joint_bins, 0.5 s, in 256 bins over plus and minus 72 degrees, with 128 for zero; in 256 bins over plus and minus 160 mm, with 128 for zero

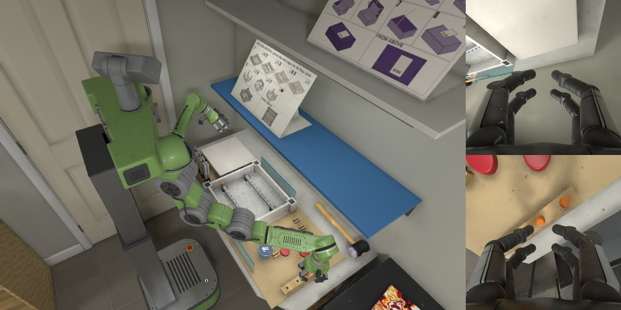R joints 45 18 43 32 37 -113 28, 454 -567 70, 0 0 -100, 81 -59 0, 28, tips 18 -22 146, 18 22 147, -18 22 147, -18 -22 146. L joints 29 -13 49 90 73 -121 -90, 542 301 229, 58 -27 -77, 42 91 0, 24, tips 18 20 147, 18 -20 146, -18 -20 147, -18 20 146. Torso joints 769. Base. Camera -67 -807 1240, 36 61 -70, 86 -51 0

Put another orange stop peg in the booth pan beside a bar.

128 126 127 129 127 131 127 57 128 128 128 128 128 128 128 128 128 128 128 128 128 128 128 128 128 128 128 49 128 128 128 128 128 128 128 128 128 128 128 128 128 128 128 128
